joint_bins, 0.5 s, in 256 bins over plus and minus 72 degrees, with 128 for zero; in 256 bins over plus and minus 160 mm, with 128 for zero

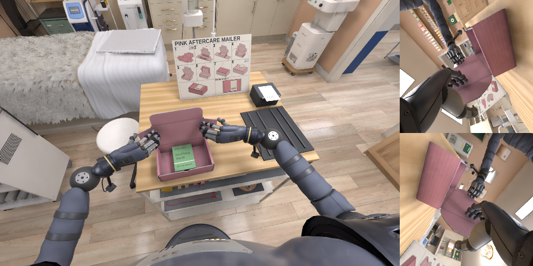R joints 2 35 -17 107 108 -42 -156, 511 -111 1029, 88 45 -16, -45 89 6, 70, tips 15 4 124, 21 90 125, 4 89 125, -12 90 122, -28 92 108. L joints -11 25 -4 117 92 -42 -147, 488 142 1028, 95 -26 -16, 26 96 -6, 70, tips 15 -4 124, 21 -89 126, 4 -90 125, -13 -90 121, -28 -92 108. Torso joints 821. Base. Head -8 54. Camera 123 -10 1523, 58 -8 -81, -14 -99 0

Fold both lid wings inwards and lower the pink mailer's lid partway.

126 128 125 133 119 138 135 142 128 135 128 128 121 128 128 121 128 127 121 128 128 119 129 126 125 125 132 115 134 136 145 128 121 128 128 133 128 128 135 128 128 136 128 128 137 129 128 128 128 128 128 128
